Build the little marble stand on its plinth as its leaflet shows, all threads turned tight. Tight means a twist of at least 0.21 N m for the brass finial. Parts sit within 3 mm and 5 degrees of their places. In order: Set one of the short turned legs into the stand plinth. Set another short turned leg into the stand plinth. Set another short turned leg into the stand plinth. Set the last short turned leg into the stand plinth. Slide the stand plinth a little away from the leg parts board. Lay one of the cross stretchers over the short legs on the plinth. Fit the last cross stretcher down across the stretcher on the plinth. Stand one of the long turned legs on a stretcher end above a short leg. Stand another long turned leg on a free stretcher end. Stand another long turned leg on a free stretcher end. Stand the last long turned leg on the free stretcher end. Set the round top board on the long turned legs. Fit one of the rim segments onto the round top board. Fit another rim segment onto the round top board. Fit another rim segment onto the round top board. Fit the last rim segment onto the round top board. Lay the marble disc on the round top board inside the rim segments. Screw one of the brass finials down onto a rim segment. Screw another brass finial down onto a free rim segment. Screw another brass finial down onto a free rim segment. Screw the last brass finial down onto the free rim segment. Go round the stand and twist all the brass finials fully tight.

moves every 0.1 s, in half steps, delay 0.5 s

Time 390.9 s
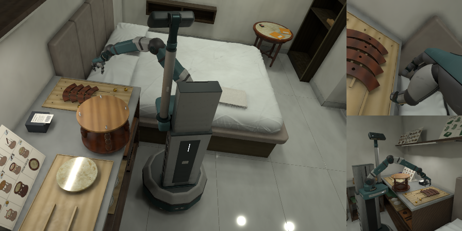C545 R390773616499600503406498535028t515517624i516577625m507543574e493688575

R481504466502490500500
R492500483
hold
R500500498500500502500
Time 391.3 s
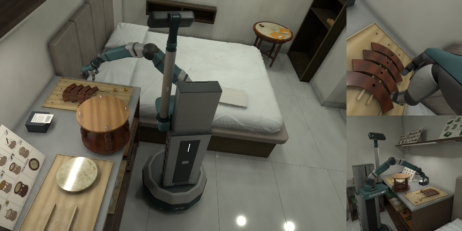C545 R378777598502599511401500513028t515517624i516577625m507543574e485694569

hold
hold
hold
hold
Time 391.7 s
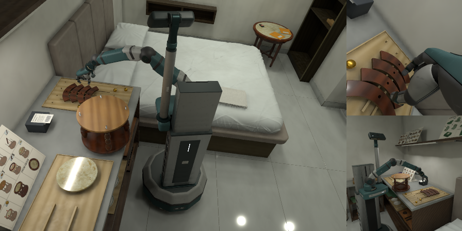C545 R374777592501599513400501506028t515517624i516577625m507543574e484696567

hold
R502500500
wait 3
R501510504
R503522510500502500500
R506544517500504500500
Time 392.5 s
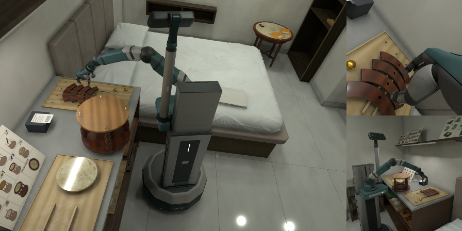C545 R374777591501599513400500506028t515517624i516577625m507543574e484695567

R507562525500504500500
R506570527500506500500
R508568527498506500500
R507552521
R504532514500502500500
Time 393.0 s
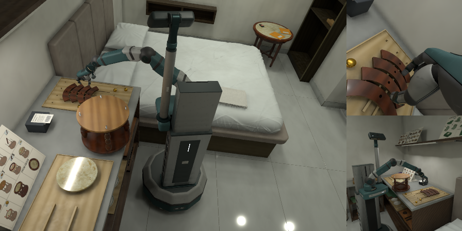C545 R375782593501599513400500508028t515517624i516577625m507543574e483697568

R503514506
hold
R500498502
hold
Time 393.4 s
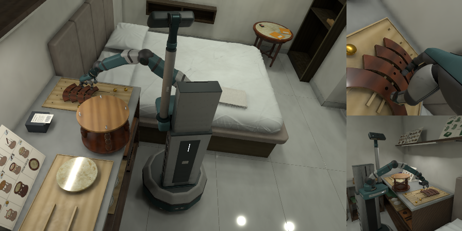C545 R376796599501599512401500511028t515517624i516577625m507543574e480703571

R500502500
R500508500
R500516500
R500530500
R500540500
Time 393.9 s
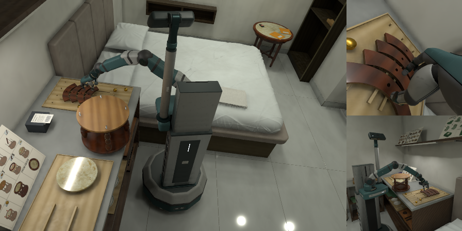C545 R376797599502599512401500512028t515517624i516577625m507543574e480704572

R500542500
R500536500
R502528500
R502520500
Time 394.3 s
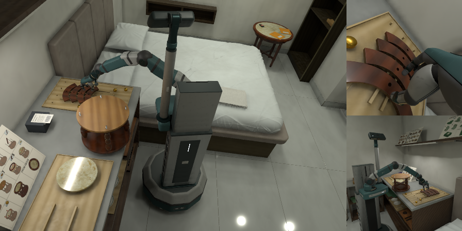C545 R376801599502599512401500511028t515517624i516577625m507543574e479706572

R500512500
hold
Ri499500500
Rt500505500i499495500
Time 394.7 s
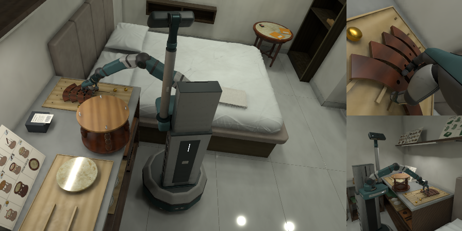C545 R376809599502599512401500511028t515517624i516577625m507543574e477710573

Ri500495500
Rt500505500i500495500
Rt500504500
Rt501510498i501489498m500500499
Rt502520495i503478494m500500497
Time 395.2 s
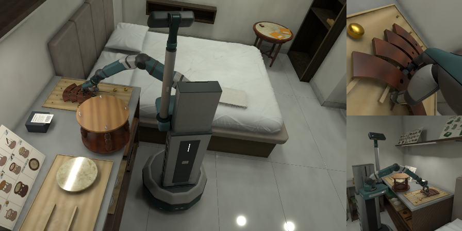C545 R376810599502599512401500511028t515517624i515577625m507543574e477711573

Rt503529491i505470490
Ri504471490m500500497
Rt502529491i503470490m500500497
Rm500500497
Rm500500497
hold
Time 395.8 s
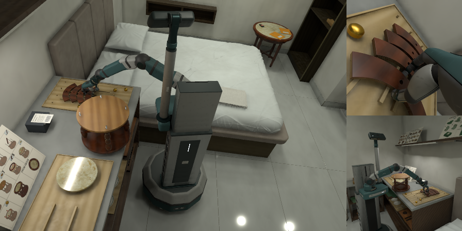C545 R376810599502599512401500511020t515522624i515572625m507543572e477711573

Rm500500497
R502498500
R502488500i505471490m500500497
R502476500
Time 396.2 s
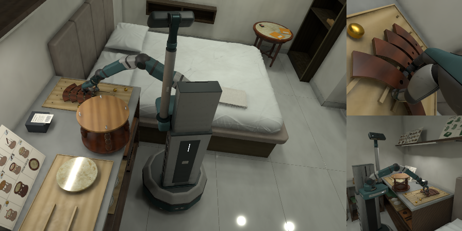C545 R376810599502599512401500511020t515522624i514571625m507543568e477711573

R504454497
R509434495t502530490m500501498
R528416486
R547410475500498500500
R560408468
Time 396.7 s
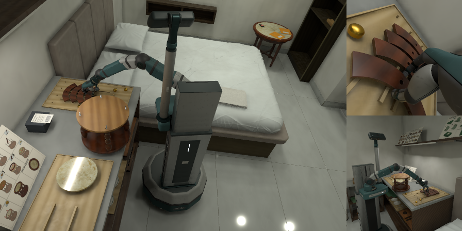C545 R376809599502599512401500511020t515522624i514571625m507543565e477709573

R566410465500498498500
R568412465500498498500
R568412465500496498500
R568412465
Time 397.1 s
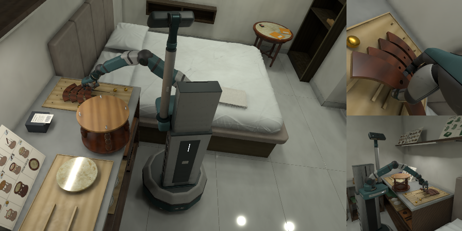C545 R380795597501599512401500511020t515522624i514571625m507544563e484696570

R568412465500496498500
R567414461500496498500
R567416457500496498500
R570424448500494498500
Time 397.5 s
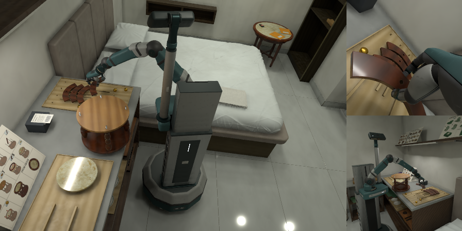C545 R394776590500599513400499509020t515523624i514571625m507544563e499679565

R570434438500490498500
R571446426500488498500
R569458416500486498500
R566472408500482498500
